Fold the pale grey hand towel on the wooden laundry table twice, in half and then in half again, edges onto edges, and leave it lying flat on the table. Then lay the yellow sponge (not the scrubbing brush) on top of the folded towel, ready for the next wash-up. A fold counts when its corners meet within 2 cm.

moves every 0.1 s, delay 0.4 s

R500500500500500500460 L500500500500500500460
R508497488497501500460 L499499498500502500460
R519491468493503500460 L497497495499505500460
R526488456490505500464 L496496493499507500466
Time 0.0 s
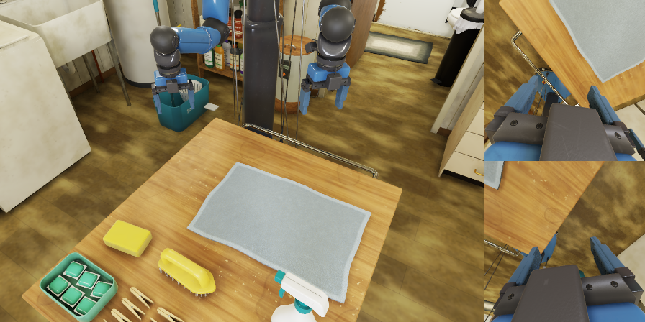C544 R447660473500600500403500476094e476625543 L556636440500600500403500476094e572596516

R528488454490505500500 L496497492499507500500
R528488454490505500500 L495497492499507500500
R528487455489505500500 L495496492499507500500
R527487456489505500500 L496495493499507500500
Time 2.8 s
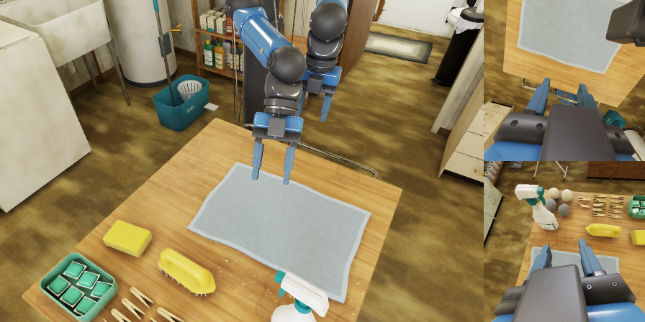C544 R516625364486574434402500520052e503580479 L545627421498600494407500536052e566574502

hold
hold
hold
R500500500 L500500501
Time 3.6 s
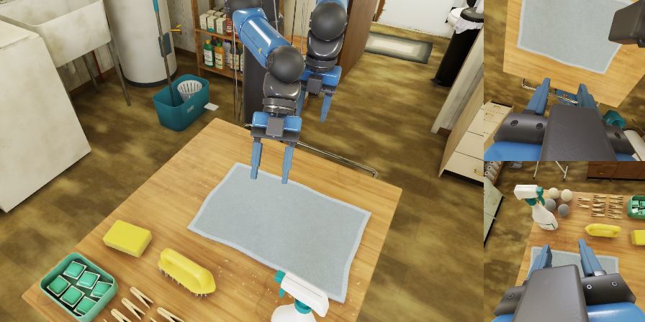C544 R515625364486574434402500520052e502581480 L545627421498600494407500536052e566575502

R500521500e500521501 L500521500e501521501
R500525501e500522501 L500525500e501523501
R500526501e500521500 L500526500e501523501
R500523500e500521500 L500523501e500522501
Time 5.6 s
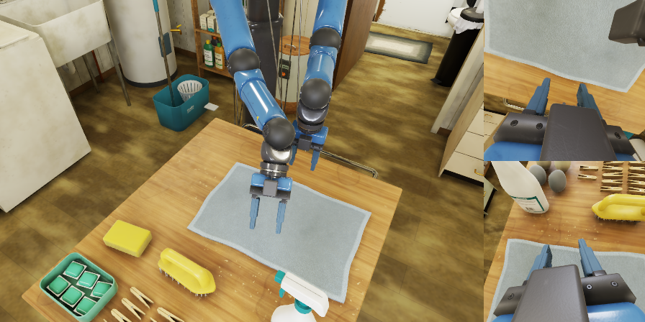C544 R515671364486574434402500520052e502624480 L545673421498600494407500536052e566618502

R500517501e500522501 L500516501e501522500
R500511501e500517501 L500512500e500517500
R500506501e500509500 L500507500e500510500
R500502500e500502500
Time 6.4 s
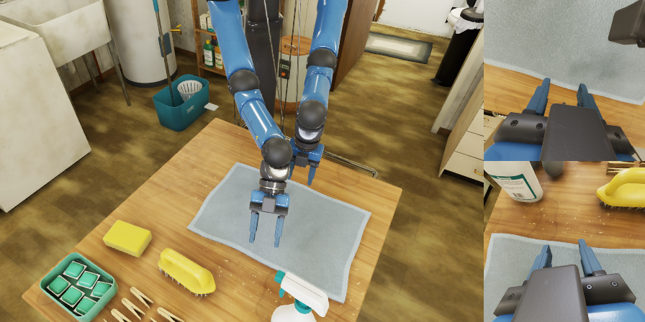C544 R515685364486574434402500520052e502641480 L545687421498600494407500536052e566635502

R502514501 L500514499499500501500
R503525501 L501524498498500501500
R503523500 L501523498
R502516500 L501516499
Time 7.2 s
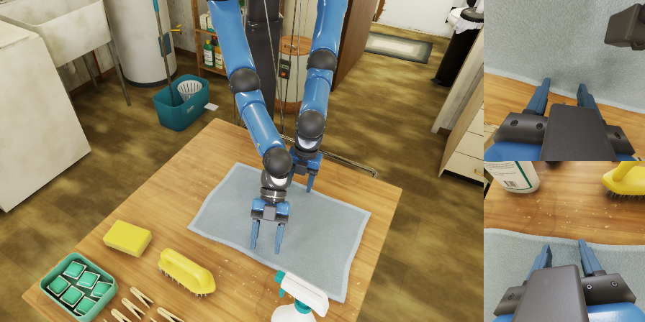C544 R516694364486574434402500520052e503640479 L545696420497600492407500536052e566636503

hold
R499506500 L500505501
R499507500501501500490 L500507501501499501490
R499507500501501500490 L499507501501499501490
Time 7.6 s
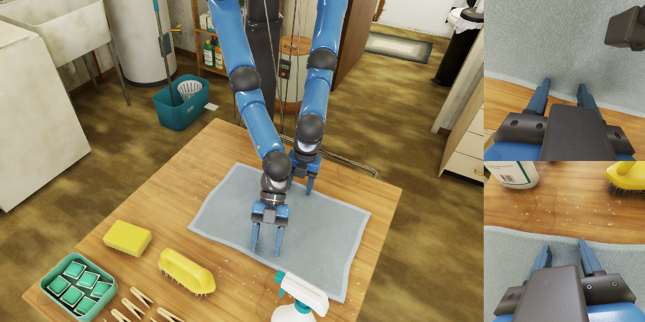C544 R516697364487574434402500519052e503638478 L545699420497600491407500536052e566635503

R499507500502500500490 L499507500501500500490
L500507500501500500490
R499507500501500500490 L500507500501500500490
R499507501501501500490 L500507500501500500490
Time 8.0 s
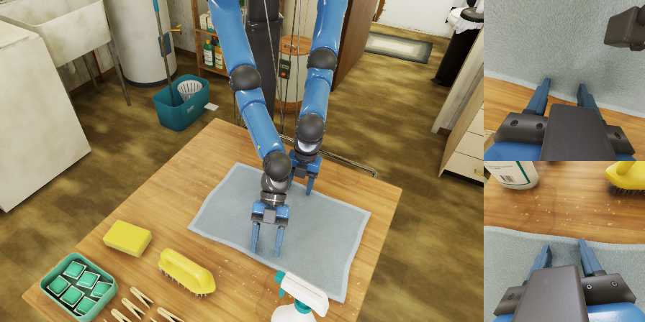C544 R516697364486573434402500520052e503636477 L545699420496600491407500536045e566635502

R499507501501501500490 L500507500501500500490
R499507500501500500490 L500507500501500501490
R499507500501500500490 L500507500501500501490
R499507500502500500490 L500507500501500500490
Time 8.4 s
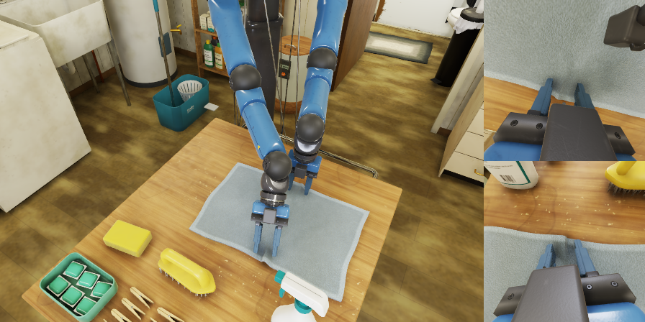C544 R516697364487574434402500520033e503636477 L545699420497600492407500536036e566635502

R499507500502500500490 L500507500501500500490
R499507500501500500493 L500507501501500500492
R499507501501500500495 L500507501500500500493
hold
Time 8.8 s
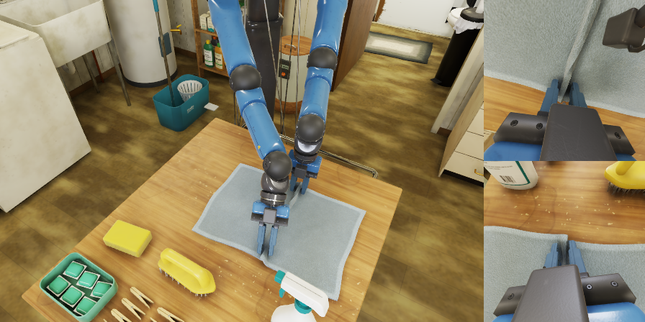C544 R517697364486574434402500520015e503637478 L545699420496600492407499536018e566634502

L500507501501500500500
hold
hold
R498491500502500500490 L500490500
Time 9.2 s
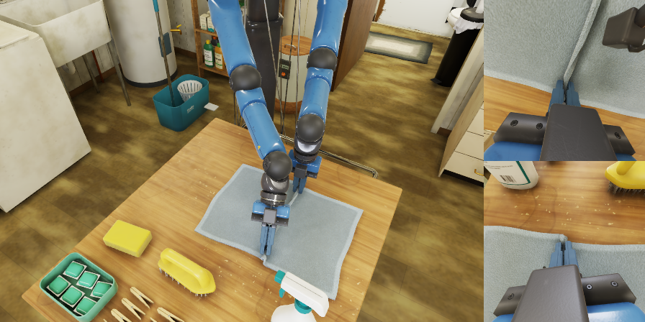C544 R517697364487574434402500520006e503637478 L545699420497600491407500536008e566635502

R498475501 L501475499
R496465500500502500500 L502467495500502499500
R493466501499504500500 L504466493499505497500
R491470502499509499500 L506469489496509495500
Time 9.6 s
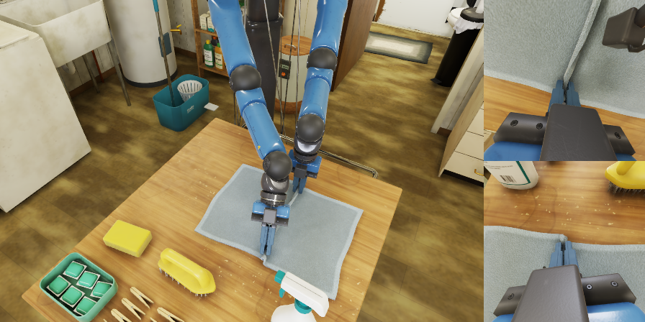C544 R516695364487575435402500520005e503638478 L545697420497600492407500536007e566635502

R489475501499513498500 L507476485494513493500
R487478500498515497500 L508479481493515492500
R485479500498515497500 L509479479493515491500
R485479501499515497500 L509479479492515491500
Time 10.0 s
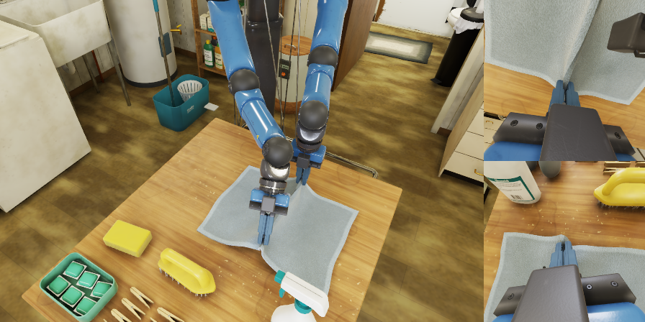C544 R514683364484574435403500525005e502640479 L546684417499600491409503541007e566632501

R485478502499515497500 L508478480492515492500
R486478503498515498500 L508478480493515492500
R487478503498515498500 L508478479492515492500
R489478503498514498500 L506479478491515494500
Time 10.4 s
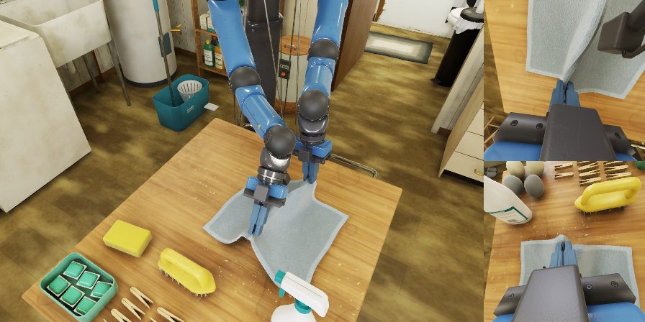C544 R508673364473574438411505545005e503637478 L550675409508598480422519559007e565625498

R490479503498514498500 L504479476490515496500
R491479504498515498500 L503478476490515496500
R492478505497515499500 L503479476489514496500
R493478506497514499500 L502479476489514497500
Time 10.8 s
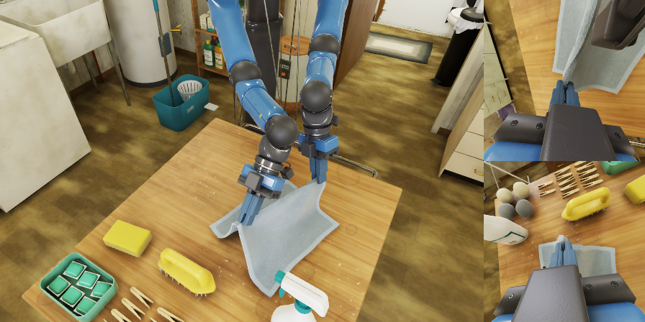C544 R502663365463574444424510564005e503631475 L554665400513593466441535572007e565621497

R493479506497514498500 L502478476489515497500
R492479506497515498500 L502478475489515497500
R493480507498515499500 L501480476490515497500
R494483507498515499500 L501482480490515497500
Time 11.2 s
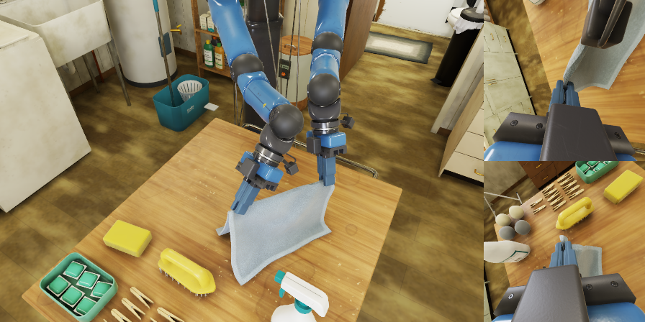C544 R498654367453573450440515579005e505624472 L555656389509586449460550577007e567618496

R494489509497514498500 L500487485490514497500
R495500515497510499500 L501500497495509498500
R496510520498505500500 L501511509501503499500
R497518526499503500500 L499519519505500499500
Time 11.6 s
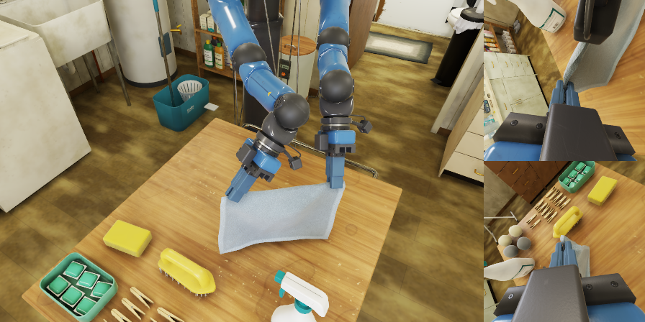C544 R495645369444572459460520589005e506615470 L556647378500576435481563575007e570613494

R498521532499502500500 L498521529506499499500
R499520538498502500500 L499520537506498500500
R499516542498502500500 L500517542506498500500
R500514544499502500500 L501515544507498499500
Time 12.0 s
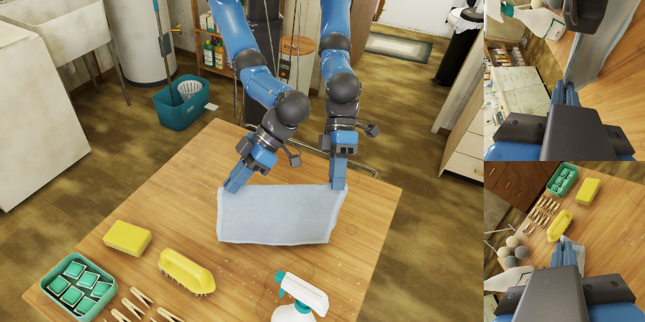C544 R493646377441572463471524593005e506620472 L556648378494574433491567574007e572619495

R500514545499502500500 L500515545507498499500
R499515544499502501500 L499515544507498499500
R499517543499502501500 L499517543507498499500
R499522540497501499500 L500522539506499499500
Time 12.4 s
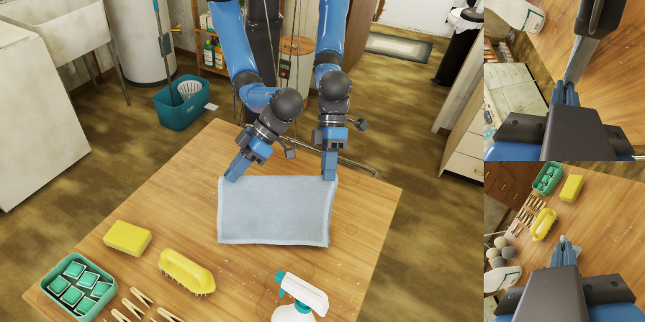C544 R493655396440571463474527593005e505649486 L556658397497581441490559580007e571641504

R499527535494499499500 L500527535
R500530532493499499500 L500530532
R500532530493499498500 L500533531501499500500
R500533529493498498500 L500534530
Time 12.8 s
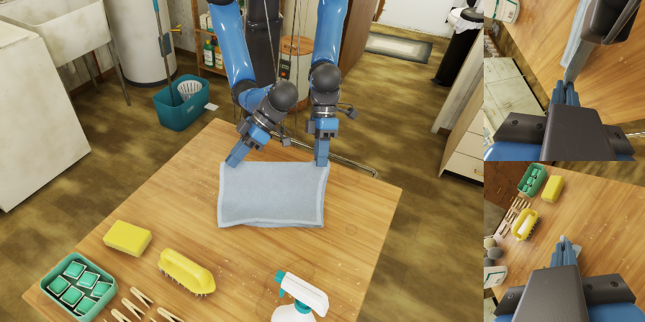C544 R492662413440570462476529593005e504661497 L555664414499585448489552585007e571651512

R499534529492498499500 L500533529501500500500
R499533529492498498500 L499532528
R499531528493498498500 L499531528501500500500
R499525525493498498500 L500525525
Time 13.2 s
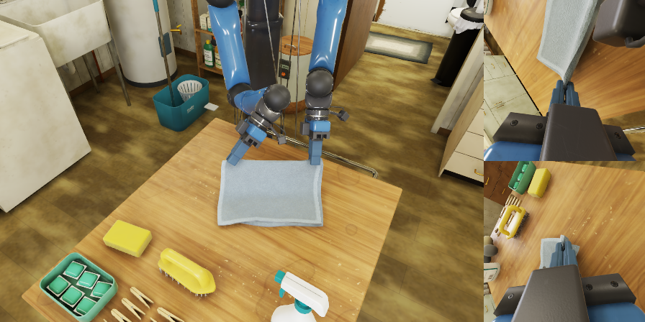C544 R492676427442567454475539588005e499675515 L555678428499586449488550586007e572664524

R500517520494498499531 L500518519501500500529
R500509512497499499500 L500510512
R500503505 L500503505
L500499501
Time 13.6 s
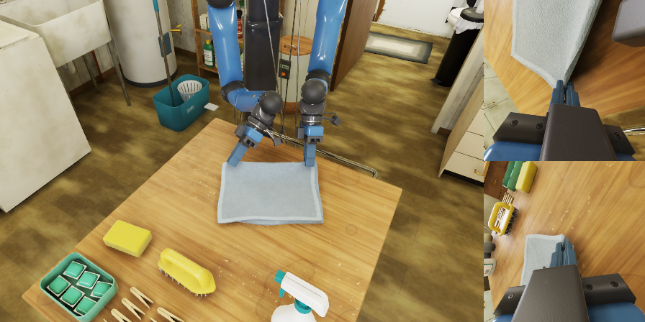C544 R492690440446563444473550582005e491683536 L555692441499587450488549586007e574674538

L500499500
hold
hold
hold
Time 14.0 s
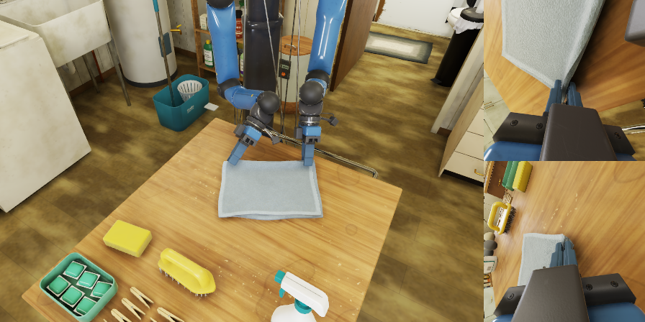C544 R492693444447561441473554580009e487685545 L555696445499587451488549586021e575677544

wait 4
R501499500
hold
R500500500
hold
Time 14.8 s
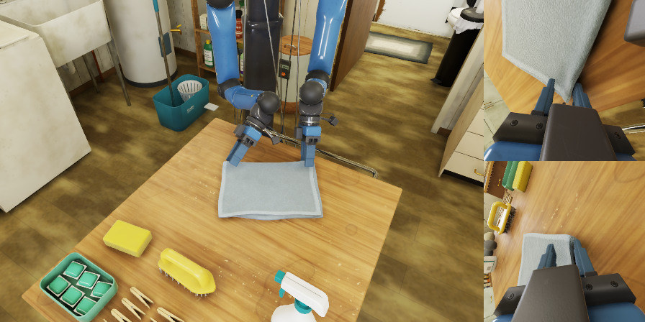C544 R492693444447561441473553580036e487685545 L555696445499587451488549587036e575677544

hold
R500494503499500500500 L500493503
R501487507498500500508 L500485507499500501508
R512483500502494503500 L505481511499496504500
R528482486508486508500 L513481514501489509500
R539484477511482510500 L518482513503485512500
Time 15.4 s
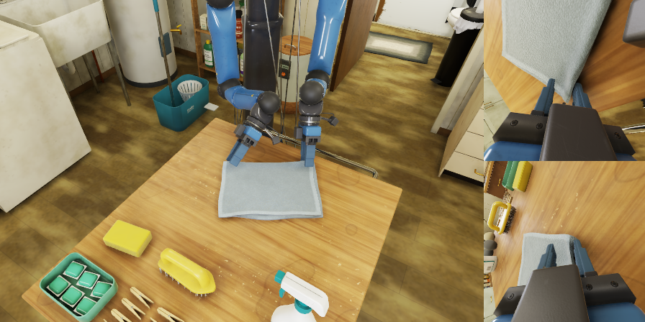C544 R492693444447561441473553580036e487685545 L555696445499587451488549587036e575677544

R541486474512481510500 L518484510503485512500
R540487473513480509500 L515486508503484512500
R539489474514480508500 L512488507504483512500
R539491474515479507500 L509489505504483512500
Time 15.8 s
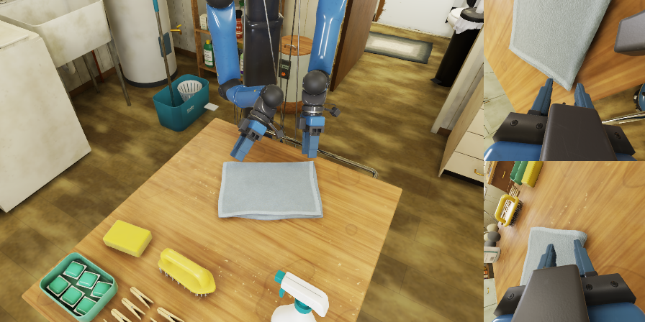C544 R500685442451561438457546578044e493684538 L558687451496587451474547584044e577678545

R539493473516479507500 L507492502504482512500
R539496472516479506500 L505494498504482512500
R539499471516479505500 L502497495504481512500
R537502471516479503500 L499500492504481511500
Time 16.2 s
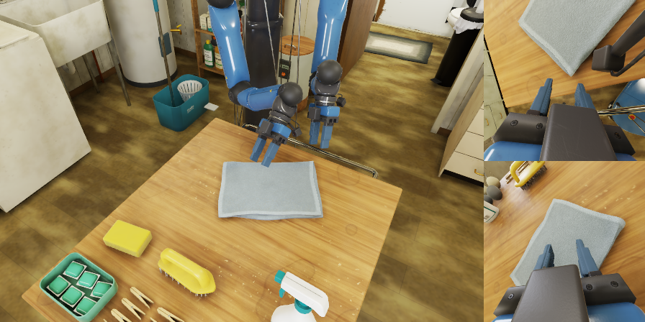C544 R516681431460567437433525570044e501679527 L564682454492588453449537578044e580678544

R535504471517478502500 L495502490504481511500
R533506471517478501500 L492505486503480511500
R533508471516478500500 L490508483503480511500
R528510474514480499500 L489509483503482509500
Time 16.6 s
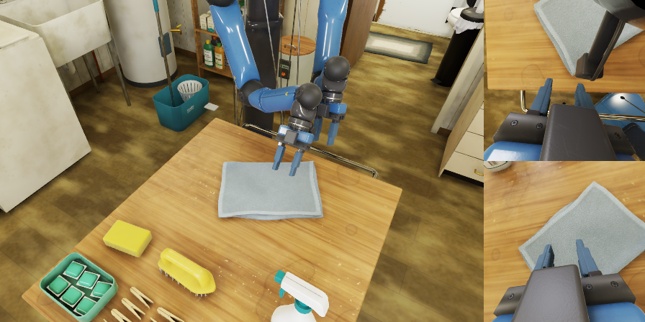C544 R534679419472578444412502548044e511669511 L566679453488589455424521561044e581677542

R521510479511484498500 L489509484503486507500
R517509482509487498500 L489509486502488506500
R514507486508489498500 L491506488501490505500
L496503494
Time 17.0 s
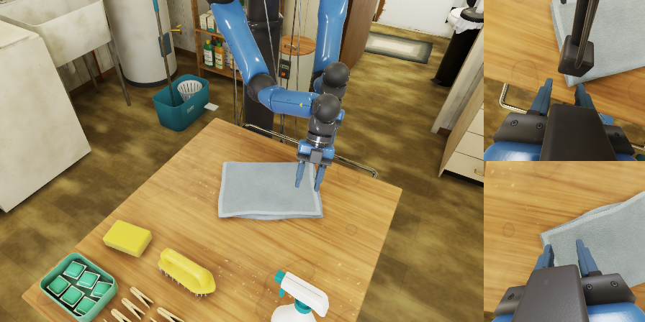C544 R549682406486590459402491515044e518653495 L563681447487589456407503535044e580675538

R501501499 L499500499500499501500
hold
hold
hold
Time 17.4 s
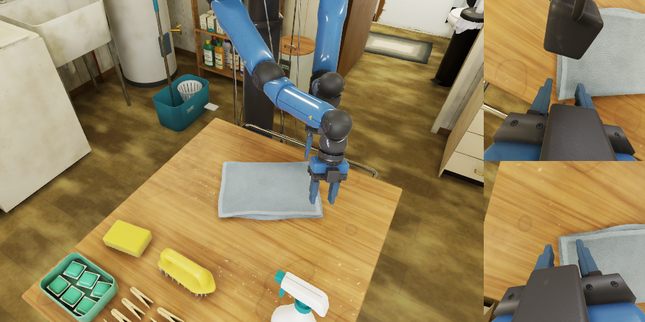C544 R558686398495596473401492491044e522633483 L559685440487589457401493516044e578672534

R499512500500501500500 L501513500500499499500
R499524501501502500500 L502524501
R500524501 L502523501500499500500
R500517500500501500500 L502517500
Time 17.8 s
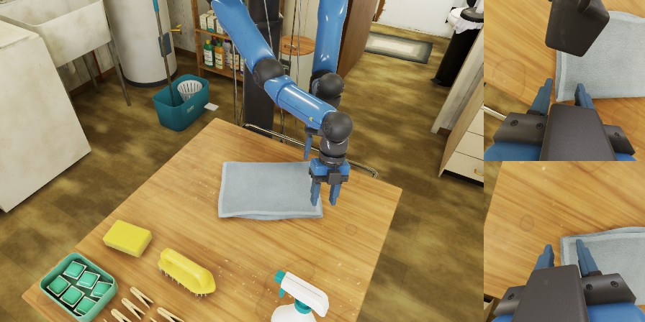C544 R558686398496596472401493491044e522633484 L558685440486589457401492515044e578672534

R500512501 L501513500
R500509501500500500489 L500510501500500499489
R498505500 L497506501
R495501500500500500478 L495502501500500500478
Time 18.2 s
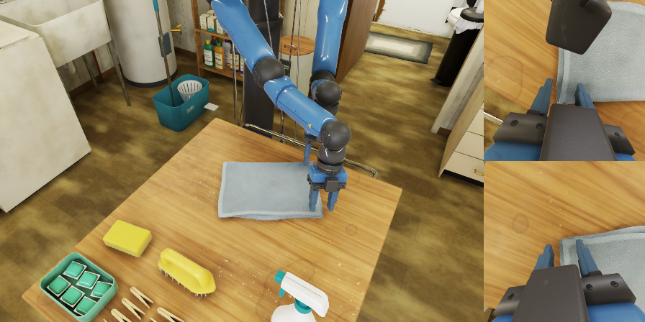C544 R558694398495596474401493493044e522632483 L559693440487589457401493514044e579674537

R493502500 L493501500
R492501500500500500460 L493501500500500500462
R493501501500500499490 L493501500
R494502501500500499493 L493501500
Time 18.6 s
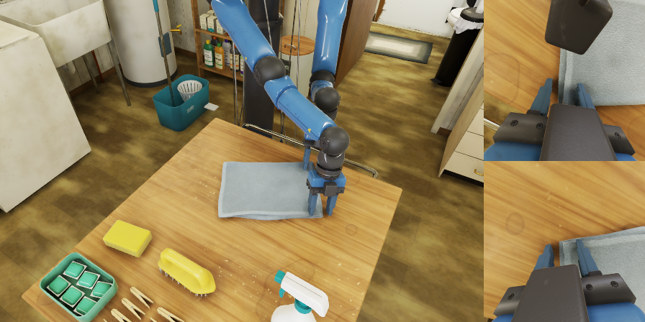C544 R558698398495596473401493493044e522631483 L559697440488589457401494514044e579675539

R495503500
L498502500
R498503500500500501494
R499502500
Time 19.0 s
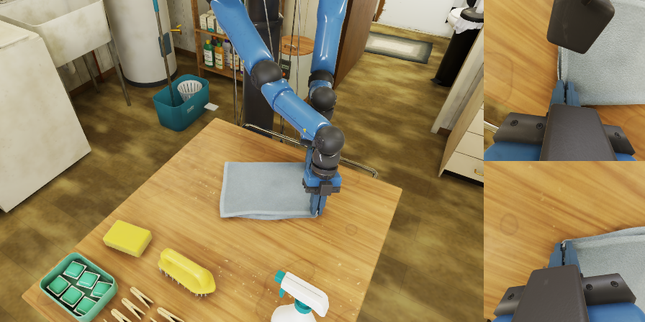C544 R555697398495596473400493493006e520636484 L556697441488589456401493514004e578675539

hold
hold
hold
hold
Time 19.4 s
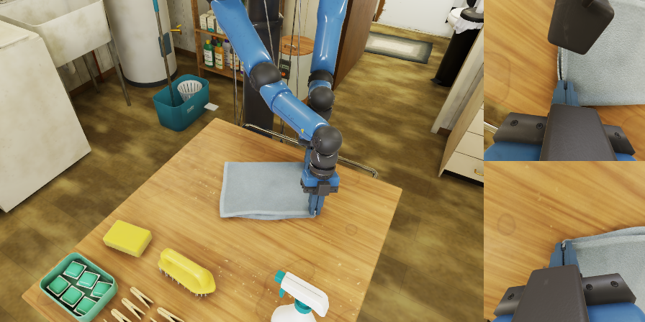C544 R554698398495596473400493493007e519638484 L555697441488589456401493514004e577675539

R495489499501500500500 L495490499501500500500
R490477499501500499500 L490477498
R486471499500500494500 L486470498501500499500
R482470500501501489500 L483469499
R478471500501501486500 L478471500500499498500
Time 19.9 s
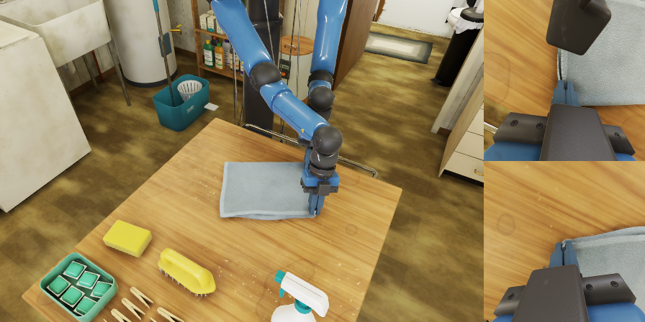C544 R554698398495596473400493493007e519637484 L555697441488589456401493514004e577675539

R474475500501500484500 L474475500500499497500
R469480500502500483500 L469479500500499497500
R464484500502501483500 L465483500
R462488500501501484500 L463488499500500498500
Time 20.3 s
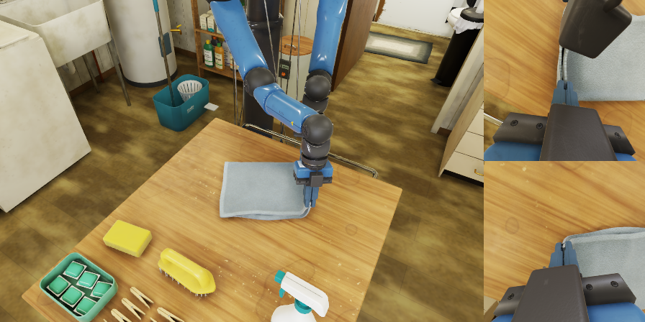C544 R548686398503597474400502494006e513643485 L549685440489590457401494513004e573671533

R462491500501500486490 L463492500500499498500
R460496500501500490500 L461497501500499498500
R458503500501500493500 L460502500
R459509499500500492500 L460508499499501499500
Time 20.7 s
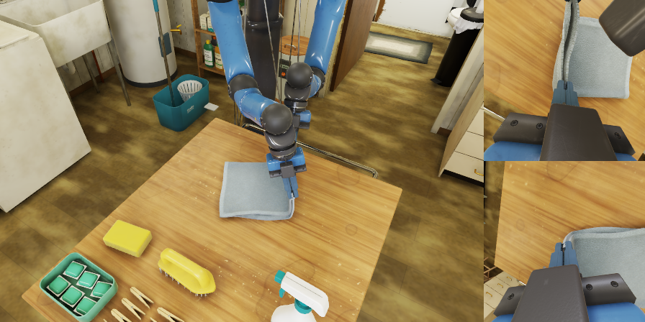C544 R534677397527593476404527495006e500649484 L536676439493590457401498512004e565665528

R462513499500500491500 L463513499500501498500
R466517499501499490500 L467517500502502499500
R470520499501499490500 L471519500504503500500
R475522500500499491500 L475522501507503500500
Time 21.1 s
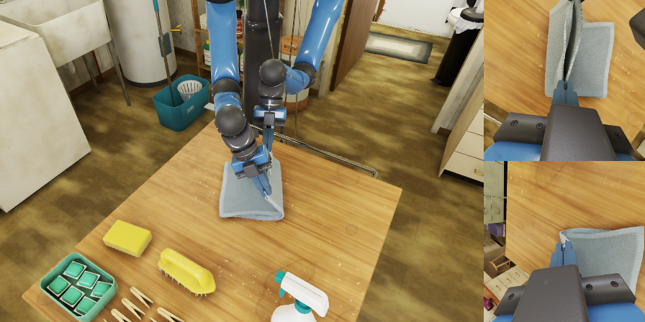C544 R516675397542588477410542496005e486652485 L518674439496590457401500511004e555660525

R480521501500499491500 L479522501508504500500
R489513501 L488513501505503500500
hold
R500499501500501500500
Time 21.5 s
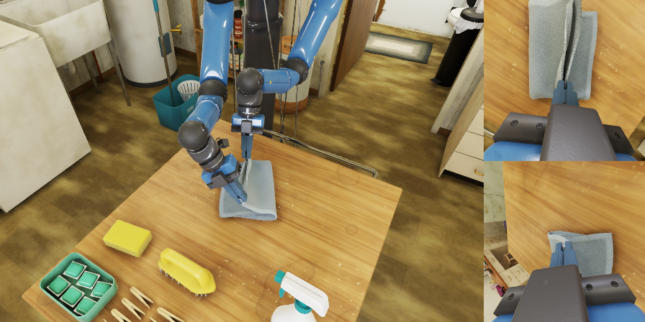C544 R501682397555581479417556495005e475654486 L503682439496592460401502514004e548655525

hold
hold
R500500500
R499501500500499499500 L499501500
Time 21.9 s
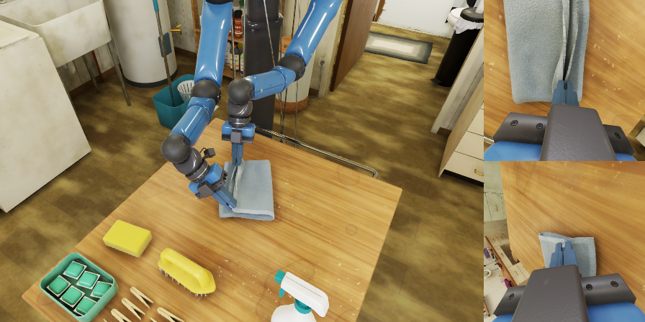C544 R495689397562576480422562495005e471654487 L497688439495595468402501518004e545650522

R495505501500499497500 L496506501503501500500
R491508501500499495500 L492509501505502500500
R491508501500499496500 L492508501503502501500
R493506500500500498529 L494506501501501501530
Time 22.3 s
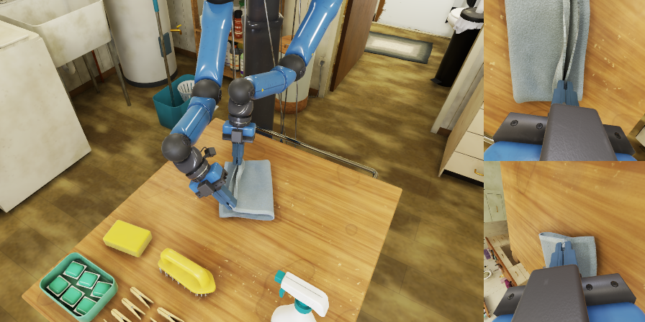C544 R495688397562576479422562495005e471655487 L497688439495594468402501518004e545650522

L497503500
L499499500
hold
R500499501
